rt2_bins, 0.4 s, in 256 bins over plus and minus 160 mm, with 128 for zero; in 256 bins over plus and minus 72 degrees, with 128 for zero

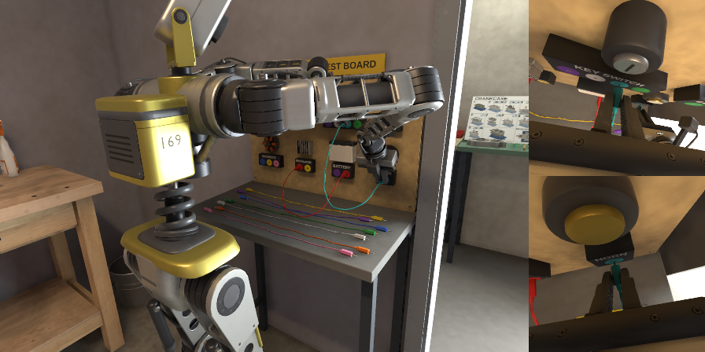R 593 -249 121, 57 0 -82, 1 -100 1, 12. L 590 -110 301, 57 -13 -81, 2 -98 17, 13. Base. Camera -416 -600 461, 73 62 -29, 63 -77 -5

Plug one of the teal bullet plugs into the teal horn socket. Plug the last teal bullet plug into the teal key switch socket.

0 142 128 128 128 128 128 255 142 128 128 128 128 128 255 127 128 128
